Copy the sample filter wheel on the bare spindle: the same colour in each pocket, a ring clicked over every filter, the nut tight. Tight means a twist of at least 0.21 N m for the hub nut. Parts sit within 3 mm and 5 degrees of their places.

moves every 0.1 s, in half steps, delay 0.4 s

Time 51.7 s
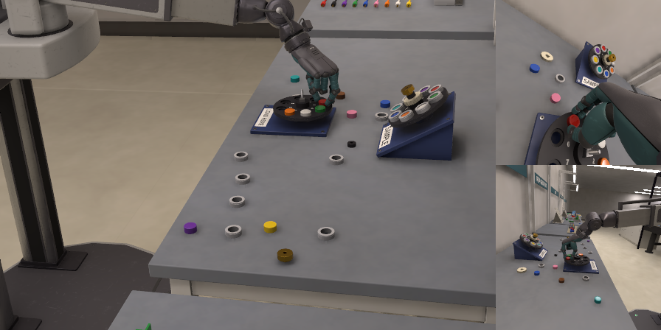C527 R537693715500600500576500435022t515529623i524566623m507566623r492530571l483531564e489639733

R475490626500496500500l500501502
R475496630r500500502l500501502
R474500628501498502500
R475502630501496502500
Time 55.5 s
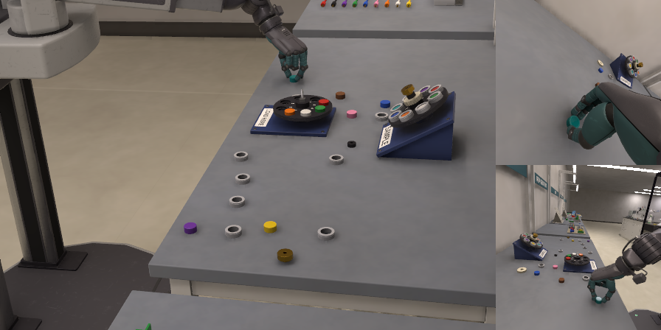C527 R522703785500600500579500439019t515528622i524562623m507562623r491531579l482532570e475647790

R493418445r500499496
R489432410
R486460386500502500500
R484484374
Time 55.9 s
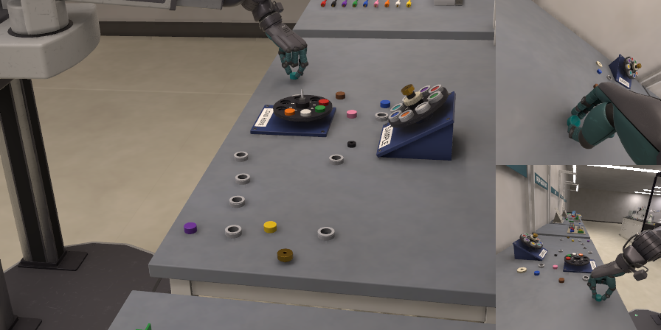C527 R522699785500600500579500439018t515530622i523562623m506564623r491530574l482531566e475644790

R484494372498502501500
R484500372498502501500
R484502372
R486504378500502500500
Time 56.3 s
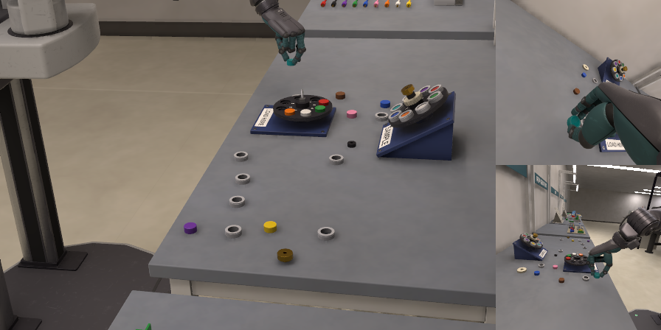C527 R520685768500600501579500438018t515530622i523562623m506563623r492529572l482531564e472632776

R486510390
R488522415498502501500
R494534447
R499532473497502499500
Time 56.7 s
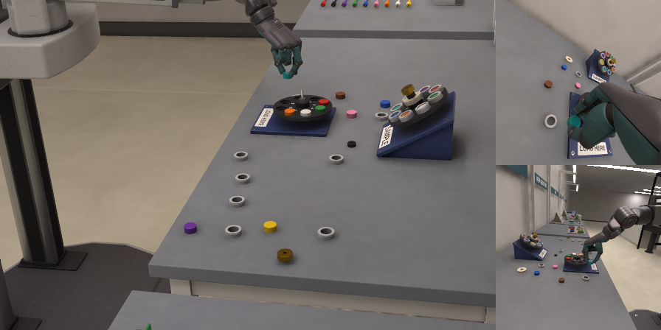C527 R516685741500600501578501438018t515530622i523562623m506563623r492529572l482531564e468632754

R500516489
hold
hold
hold
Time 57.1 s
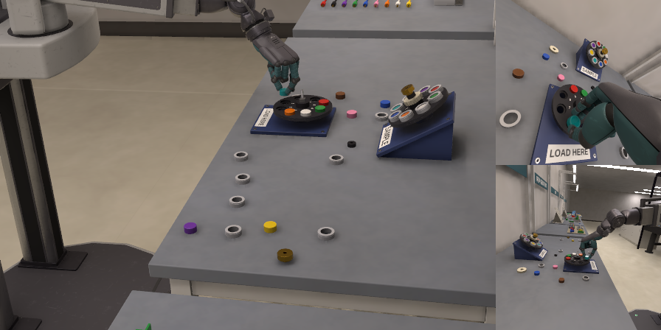C527 R514689723500600501578501437017t515530622i523562623m506563623r492529572l482531564e466635740

R503502497
hold
R503504497
R501508497
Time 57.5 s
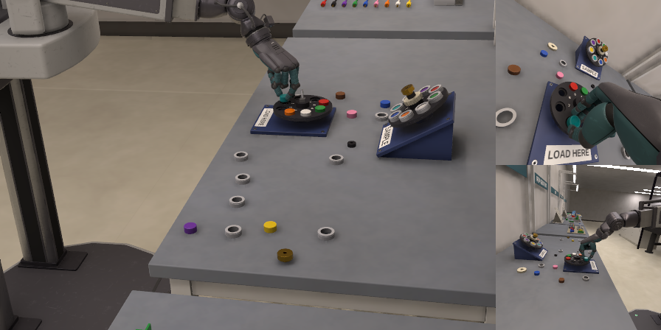C527 R514691722500600500577500436017t515530622i523562623m506563623r492529572l482531564e466637739

R501510497
R502508499
hold
hold
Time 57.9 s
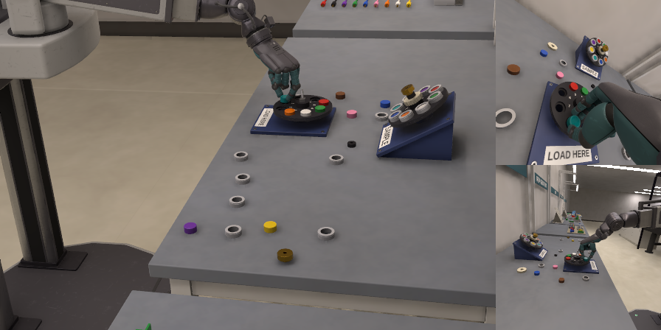C527 R514692722500600500577500436017t515530622i523562623m506563623r492529572l482531564e466637739

hold
Rt499505498r500500498l501500500
R501500497t499504499m500499500
Rt500501500i500499500r500500499l501500500
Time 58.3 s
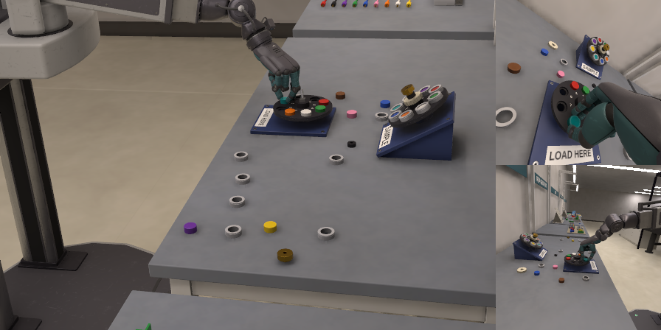C527 R514693722500600500577500436017t515530622i523561623m506563623r492529572l482531564e466638739

R501500497500498500500t501500500i500501500m500500499r500500501l500500501
Rt501499500m500501500
R501500497500498500500i500502500
Rt500499500i500502500m500502500
